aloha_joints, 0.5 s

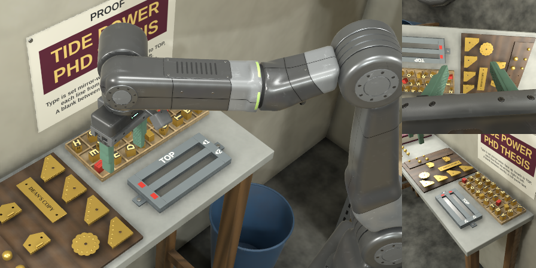R joints -40 26 63 0 91 41, 489 273 268, 0 0 -100, 1 100 0, 70. Torso joints 407. Camera -40 883 1149, 37 -60 -71, -80 -59 8
[-0.695, 0.450, 1.103, 0.000, 1.589, 0.709, 0.64, 0.407]

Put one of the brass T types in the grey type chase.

[-0.493, 0.361, 1.354, 0.002, 1.428, 0.585, 0.25, 0.407]
